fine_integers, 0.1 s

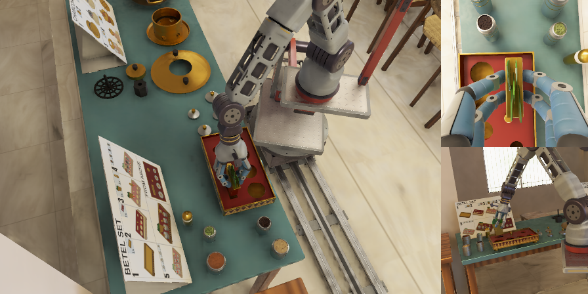R 793 -266 126, 34 16 -93, 44 -90 1, 18, tips 18 -17 146, 18 17 146, -18 17 146, -18 -17 146. Base. Camera 1305 -248 1105, -53 -6 -84, -17 99 3
79271,-26555,12569,-29330,-6746,-5726,1813,1826,-1715,14618,1842,1698,14599,-1842,1685,14613,-1842,-1729,14626,0,0,0

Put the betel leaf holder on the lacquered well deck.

79455,-26498,11030,-29326,-6749,-5748,370,1825,-26,13953,1842,-598,13605,-1842,-741,13532,-1842,684,13565,14,-2,-1
